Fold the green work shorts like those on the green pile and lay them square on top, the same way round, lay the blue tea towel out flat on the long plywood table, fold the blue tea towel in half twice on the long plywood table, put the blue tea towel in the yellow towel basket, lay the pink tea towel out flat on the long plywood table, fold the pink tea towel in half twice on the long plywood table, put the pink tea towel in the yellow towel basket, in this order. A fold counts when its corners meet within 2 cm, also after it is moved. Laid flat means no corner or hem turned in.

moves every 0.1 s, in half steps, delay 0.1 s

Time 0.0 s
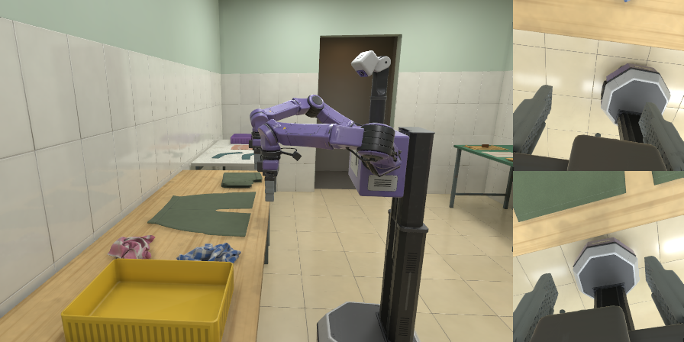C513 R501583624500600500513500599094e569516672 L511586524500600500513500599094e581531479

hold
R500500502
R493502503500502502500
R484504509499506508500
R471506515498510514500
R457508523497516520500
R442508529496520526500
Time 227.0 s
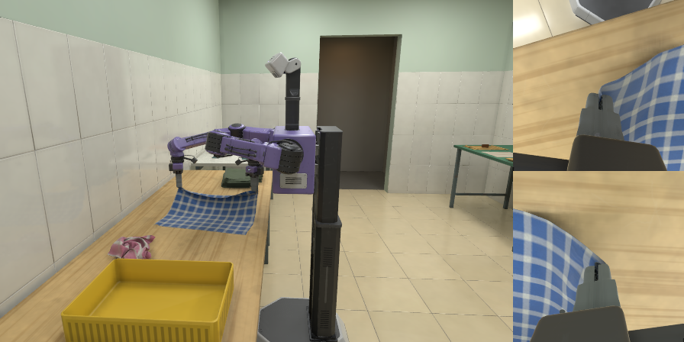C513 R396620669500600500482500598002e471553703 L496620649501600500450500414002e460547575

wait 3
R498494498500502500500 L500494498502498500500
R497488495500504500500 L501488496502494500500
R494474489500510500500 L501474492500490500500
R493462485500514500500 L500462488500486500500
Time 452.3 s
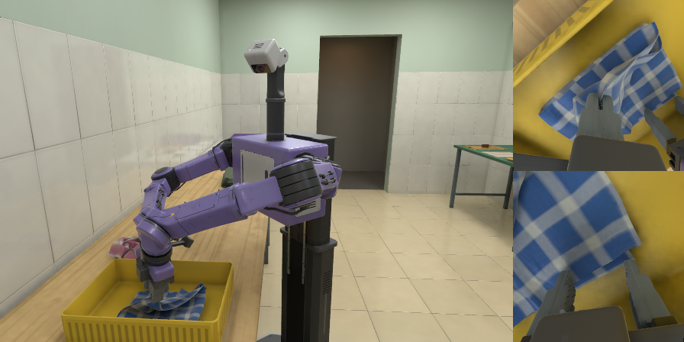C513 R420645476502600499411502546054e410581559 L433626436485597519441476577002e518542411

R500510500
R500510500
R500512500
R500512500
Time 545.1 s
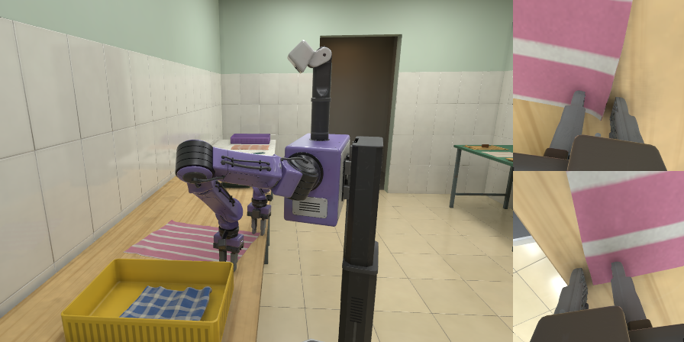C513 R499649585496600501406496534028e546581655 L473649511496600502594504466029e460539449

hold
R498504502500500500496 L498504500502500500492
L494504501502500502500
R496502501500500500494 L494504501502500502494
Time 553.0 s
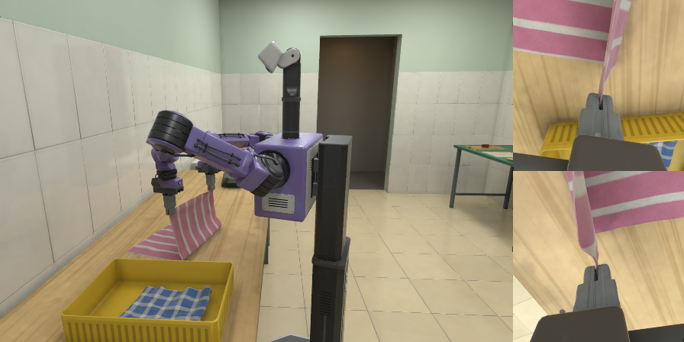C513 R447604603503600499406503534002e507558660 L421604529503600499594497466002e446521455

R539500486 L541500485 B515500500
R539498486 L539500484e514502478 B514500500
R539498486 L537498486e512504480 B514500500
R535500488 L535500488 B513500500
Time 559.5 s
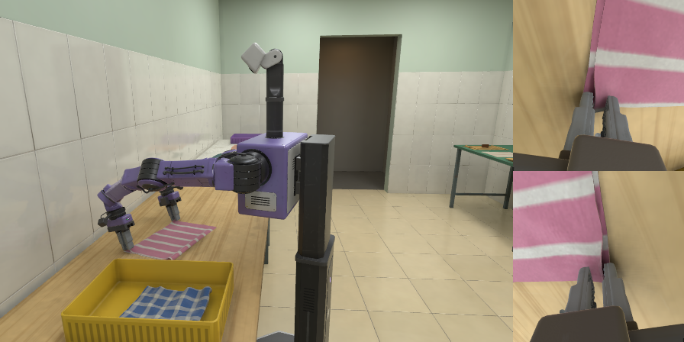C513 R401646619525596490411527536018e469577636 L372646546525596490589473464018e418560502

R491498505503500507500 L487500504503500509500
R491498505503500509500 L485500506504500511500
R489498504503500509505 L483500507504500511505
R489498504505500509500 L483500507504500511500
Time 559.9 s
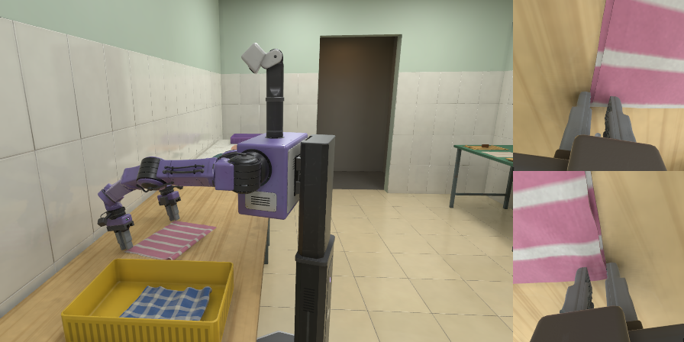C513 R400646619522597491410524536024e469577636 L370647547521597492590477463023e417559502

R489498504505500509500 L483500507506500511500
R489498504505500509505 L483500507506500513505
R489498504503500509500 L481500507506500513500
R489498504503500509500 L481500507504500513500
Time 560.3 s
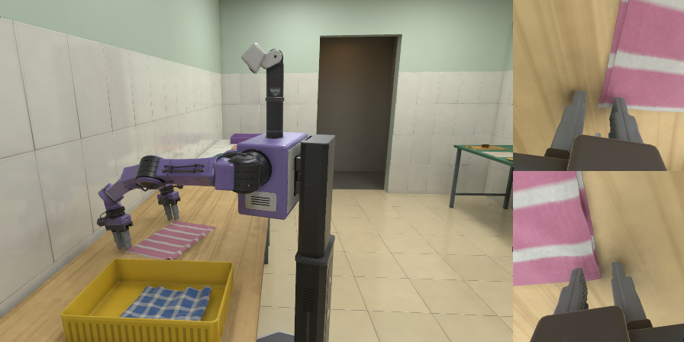C513 R398646620517598493409519537028e470577638 L367647548515599494591484463028e417558501

R489498504503500509500 L483500507504500511500
R491498503503500507500 L485500506504500511500
R494494501503500507500 L491494503e496494487
R498490500 L496490501
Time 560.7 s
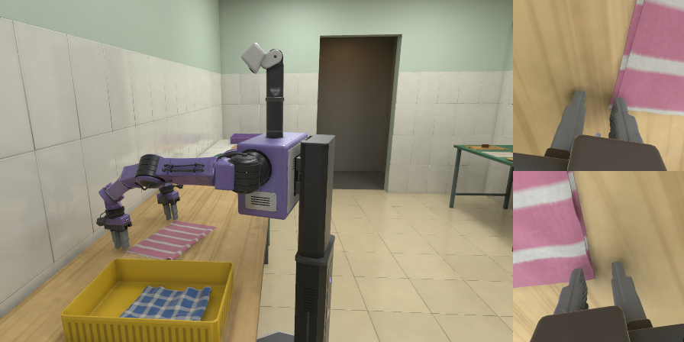C513 R397646620513599494408514537028e470577639 L365647549509600497592490463028e417557500

R500488500501500504500 L500486500
R502486500 L502486498502500502500
R502486500502500502500 L502484498
R502486500502500502500 L504484499
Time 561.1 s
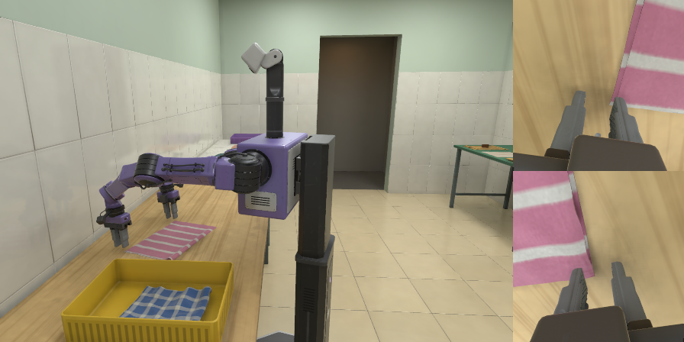C513 R396644621511599495408512537028e471576641 L365644549507600497592492462028e417555498

R502486498501500504504 L504484501500500502500
R502486498 L504484499
R502486498501500504500 L502484498500500502500
R502486500 L502482498
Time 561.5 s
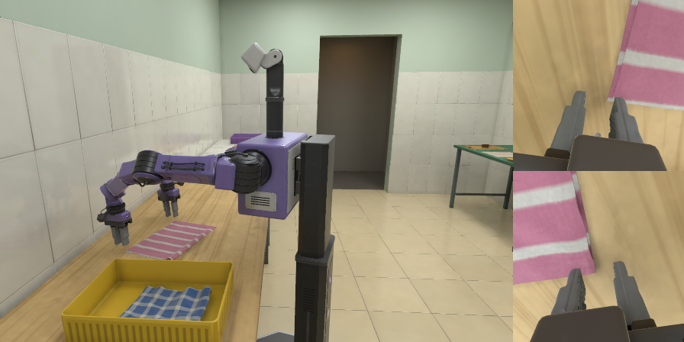C513 R397642620509599496408510537032e472575642 L365642549506600497592493462028e417553497

R502486500501500504500 L502484498502500502500
R502486500 L504484499
R502486498501500504500 L502484498
R502488500 L502486500
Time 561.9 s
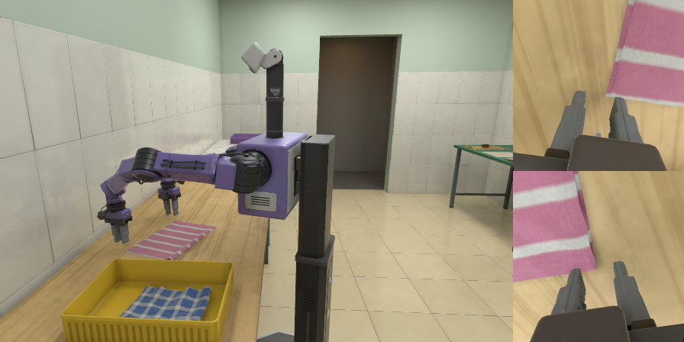C513 R397639620507600497407508537032e473573645 L365639548505600498592495462028e417550495

hold
R502496500 L502496500
hold
hold
hold
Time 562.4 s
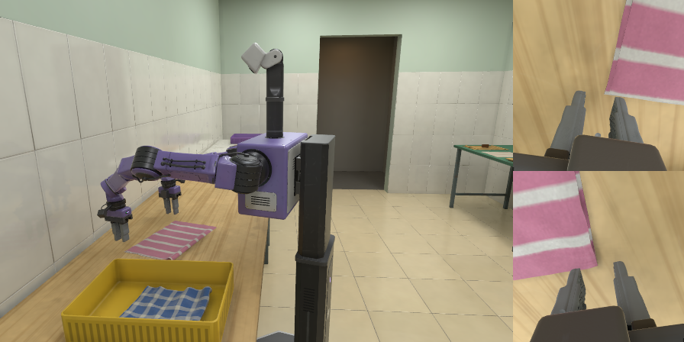C513 R397638620506600497407507537032e474573645 L366638548505600498592495462028e417549495

L504498501500498502500
R500500500500502500500 L506496501500494502500
L514492502500490502500
R500498500502504502500 L521488506500484502500
R500498498502506502500 L533484510502478502500
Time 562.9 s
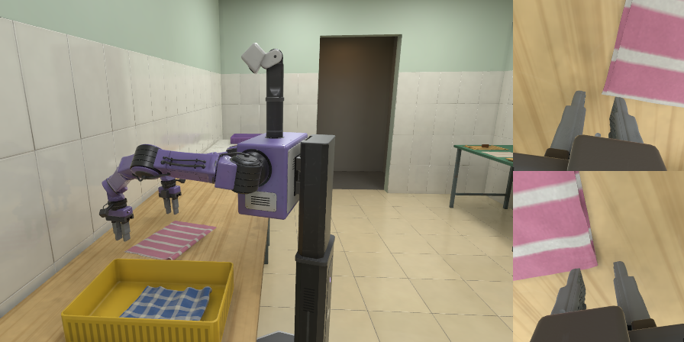C513 R397638620506600497408507538032e474573645 L367638549504600498594495465028e417548494

R500498500502508502500e504506503 L542480513502472502500
R500498500502510502500 L554476517502466502500
R502498500501512504500 L563474521500460502503e510452490
R502498500503514505500 L571474526500456502500e513448496
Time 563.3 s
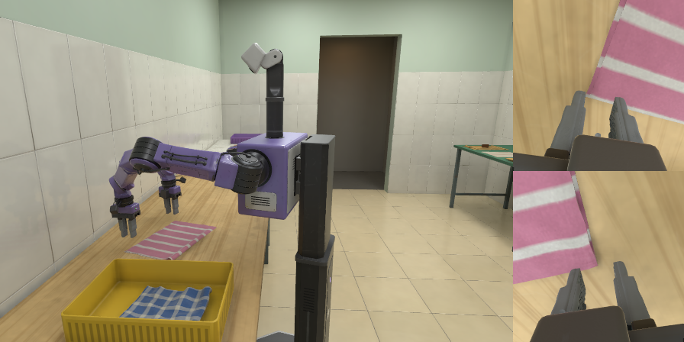C513 R397638620505600498409505542032e474573646 L373635551503600499598497480028e418543492

R502498500503516505500 L576474529500452502500e516446503
R502500500503516505500 L579478534499452504500e518446511
R502500500503514505500 L581482534499450504500
R502500498501514504500 L583488537499450504500
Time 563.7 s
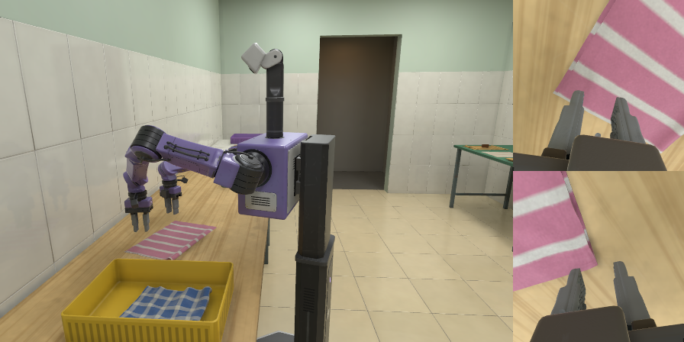C513 R398638620502600499413502550032e475573648 L386631556501600500600500508031e420532493

R502500500501514504500 L583492539500452502500
R504500501500516502500 L586496543500454502500
R506500499500516500500 L591500548500456500500
R506500499498516500500 L594502553500458500500
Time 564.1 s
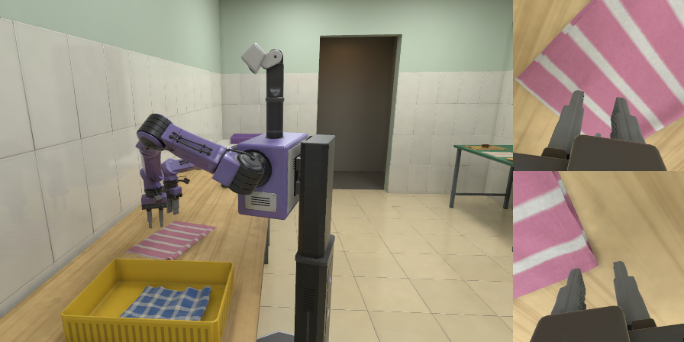C513 R398638620500600500417500556032e476573649 L398630562499600500595501530031e423526498

R507500497498516498500 L597504559498460500500
R507502497498516498500 L599504564498460502500e538474575
R507502497498516498500 L600506566498460502500
R506502499498516500500 L596506565498460502500
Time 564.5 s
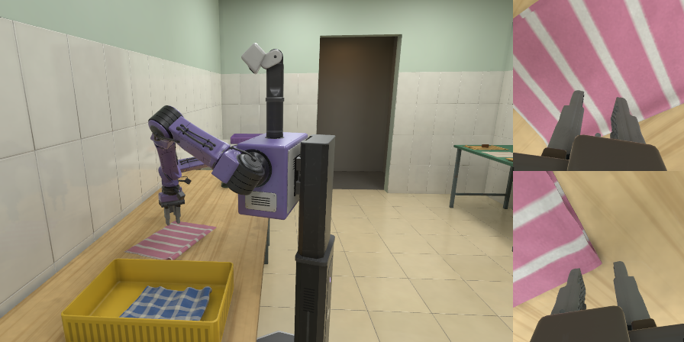C513 R399638620501600499423502564032e476572649 L415630572498600498585502553031e430520511

R506502499498516500500 L594508565500460500500
R506502499498516500500 L587508564500460500500
R506502499498516498500 L575508558500462500500e542500564
L554506542498472500500e509516530
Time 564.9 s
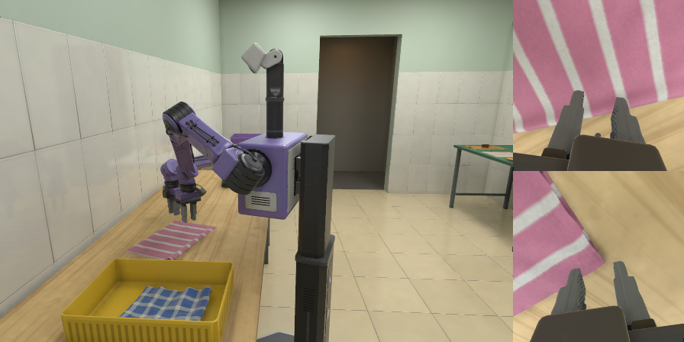C513 R400639620501600498428503569032e477572650 L427631581498600498573503568031e436519521

L530504523e471536493
Le443554464
Le430568447
Le431578443
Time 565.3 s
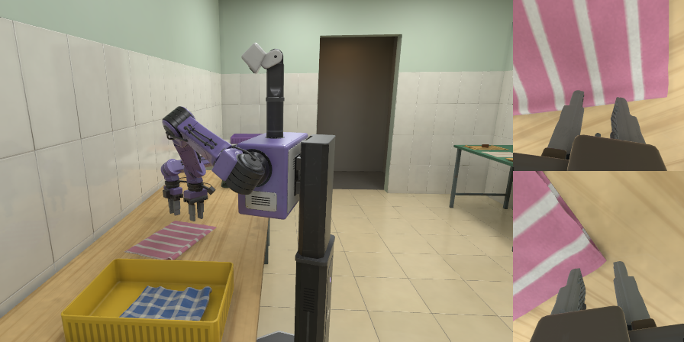C513 R400639620502600497431503572032e477572650 L433632585499600496567503574031e435522523

R500500500 Le435586442
Le442598447
R500502500500502500500 L505502507502494502500e458588462
R500502498500506500500 L519506519502486502500e481564495
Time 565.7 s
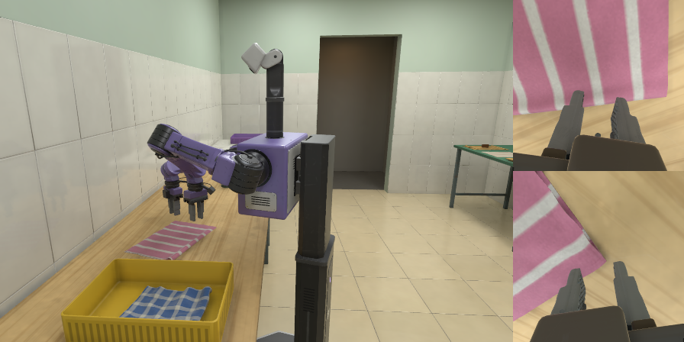C513 R400639620502600497431503572032e477572650 L433632585499600497566503575031e423539513

R500502498500508500500 L533508532500478502500e502534525
R500502500498510498500 L544512542500474502500e516516547
R502504500498510498500 L549516545500474502500e524508559
R500504500498512498500 L547520545500472502500e527508557
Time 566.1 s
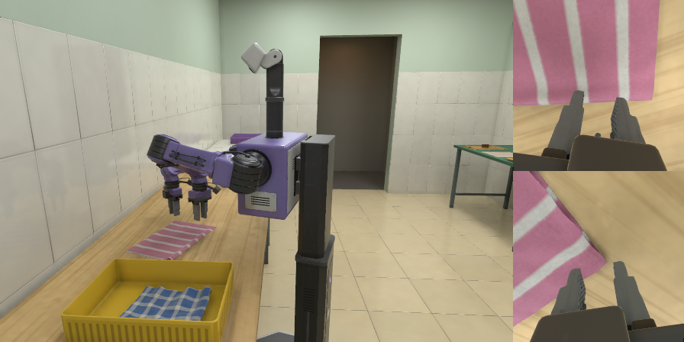C513 R400639620503600497434504575032e477572650 L438634591498600496557504582031e424543518

R500504498498512498500 L542522542500474502500
R500504500498510500500 L536524539500474502500e524518549
R500504500498510500500 L530524536500476502500e521522542
R500504500500508500500 L527522531500478502500e518524536
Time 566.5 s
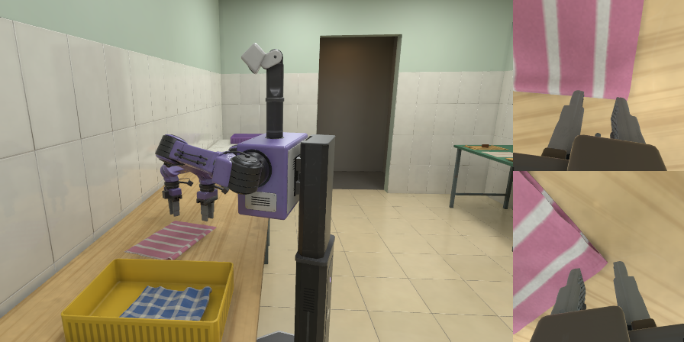C513 R400640619503600496438505579032e477572649 L444637596498600496546505589031e427545524

R500504500500508498500 L520520526500482502500
R500504500500506498500 L515516521500484502500
L510514514500488500500
R500502500500504500500 L507510509500492500500
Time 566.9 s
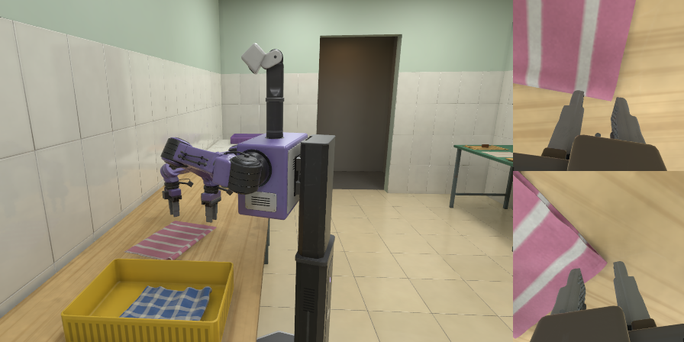C513 R400641620504600496442506581032e476573649 L447640601497600495536506593031e430548530

L503506507500494500500
hold
hold
hold
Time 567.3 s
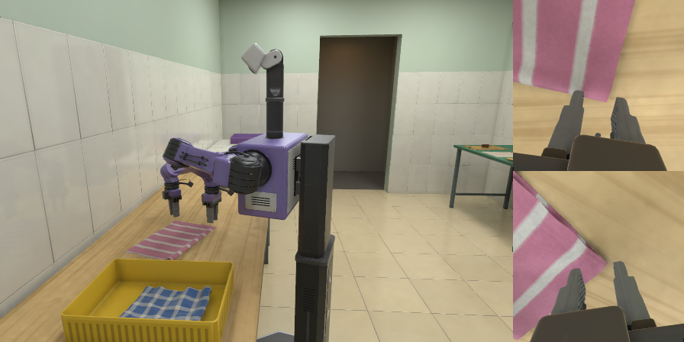C513 R400641620503600496443506582032e477573649 L447641601498600495533506594031e431549531

hold
R500504500 L502504500500502500500
R500508500 L502508498500504500500
R500512498498500500500 L504514499
R500514498 L504514499500506500500
R500516498 L504516499
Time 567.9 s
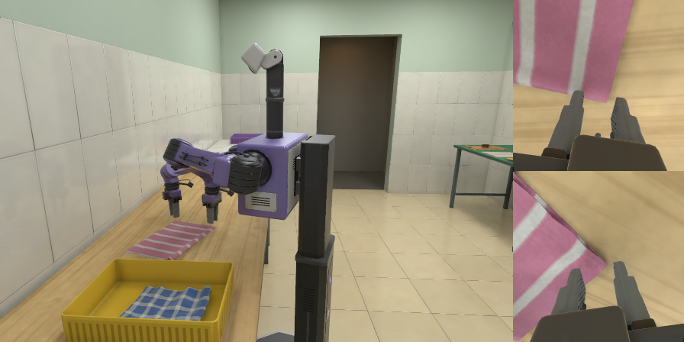C513 R400642620503600495443506582032e476573649 L448642601498600495534506594031e431549532

R500516498e499516494 L502514498500506498500
R500516498 L502514500
R500514500 L500514500
R500512500 L500514500
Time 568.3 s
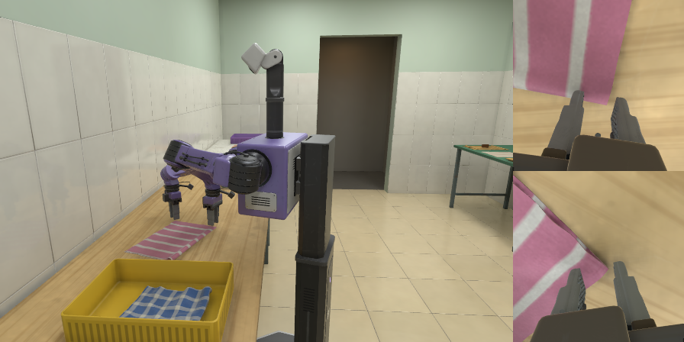C513 R400645619504600495443507582032e477575648 L448645601498600495537506593031e431551532

R500512500 L500512500
R500512500 L502512500
R500512500 L502512500
R500512500 L500512500
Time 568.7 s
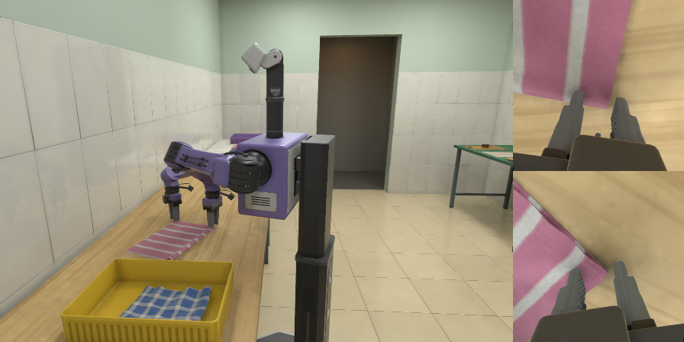C513 R400646619504600495443506582032e477576648 L448646601498600495537506593031e431552532

R500512500 L500510500e498510498
R500512500 L500510500e498510498
R500512500 L500512498e498510498
R500510500 L500512498e498510498
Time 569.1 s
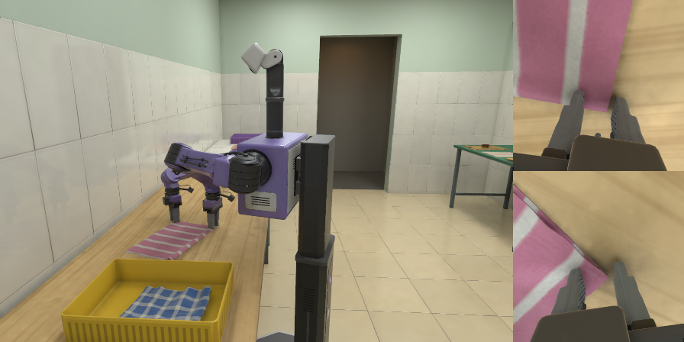C513 R400648619504600495443506582032e476577647 L448648601498600495537505593031e431554533

R500510500 L500512500
R500500500 L500500500
hold
hold
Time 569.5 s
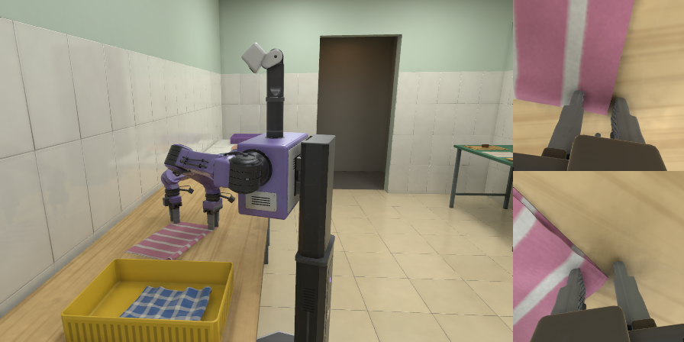C513 R400649619503600495443506582032e476577647 L448649601498600495537505593031e431554533

hold
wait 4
R500502500 L500502500
R500504500502500500500 L500504500
R500504500502498500496 L500506500500500500497
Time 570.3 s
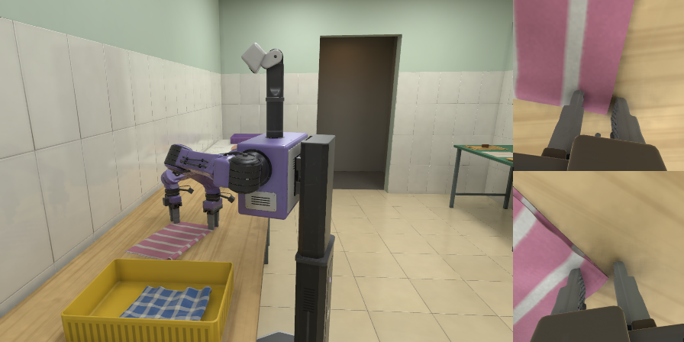C513 R400649619504600495443506582033e476577647 L448649601498600495537505593031e431554532

L500508500
R500504500500500500495 L498506500500500500495
R500504500 L498506500498500500500
R500504500498500500496 L498506500498500502495
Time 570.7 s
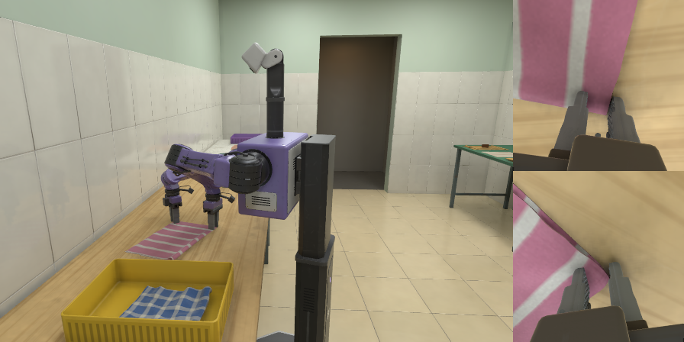C513 R400649619503600495442506582024e476577647 L448649601498600495537506593024e432554533

R500506500498500498500
R500506500496500497495 L498504498498500502493
R500504500 L498504498496500499500
R500504500496500497496 L498506498496500499494
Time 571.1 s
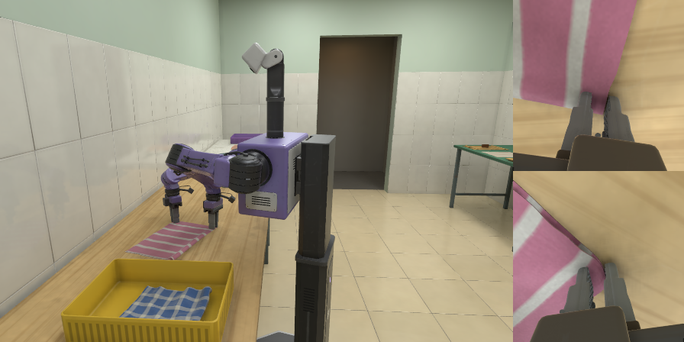C513 R400649619504600494443508582016e476577647 L448649601497600494537507592016e432554533

L498506498494500499500
R500506500496500497496 L500506498494500501496
hold
R500506500498500498497 L499506496498500502496
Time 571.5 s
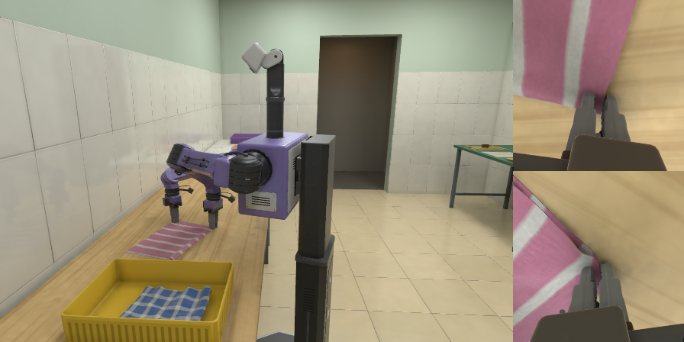C513 R400649619505600492443510581008e476577647 L448649601496600491537510592011e433554534

L499506496
R500506500500500500495
hold
hold
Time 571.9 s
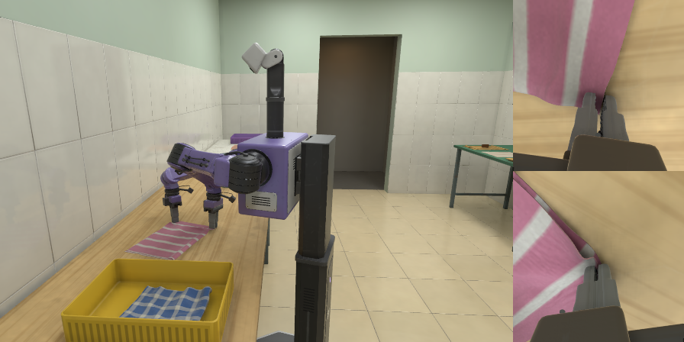C513 R400649619506599491443510581002e476577647 L448649601495599491538510592009e433554535

L499506496
hold
hold
hold
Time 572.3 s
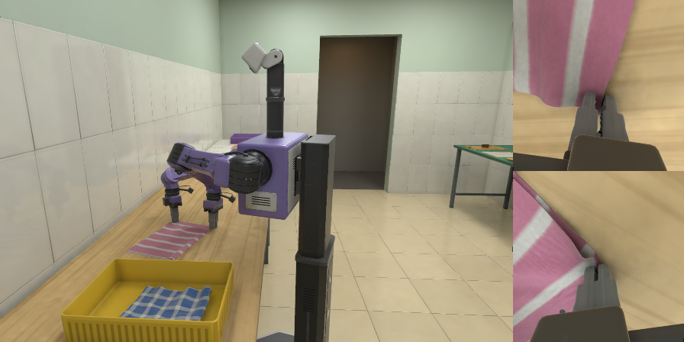C513 R401649619505599491443510581002e476577647 L448649601495599491538510592008e433553535

R500504500
hold
hold
hold
R500506500
L500506498
hold
hold
R500504502
hold
hold
R500506500
hold
hold
hold
R500504502
hold
hold
R500506500
hold
hold
hold
R500504502
hold
R500506502
hold
hold
R500504500
hold
R500506500
hold
hold
hold
R500504502
hold
hold
R500506500
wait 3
R500504502
hold
hold
R500506500
hold
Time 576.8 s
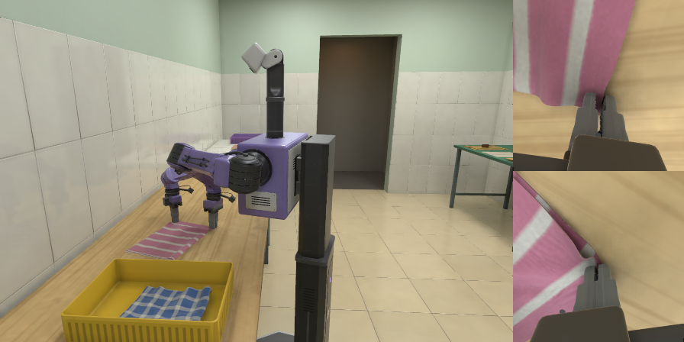C513 R401649619505599491443510581002e476577647 L448649601495599491537510592008e433553535

hold
hold
R500504502
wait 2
R500502500 L498504498
R498500500 L499502496
R498494498 L499496496
R497488495 L497490493
R497482493 L497486491
R497478491 L497482491
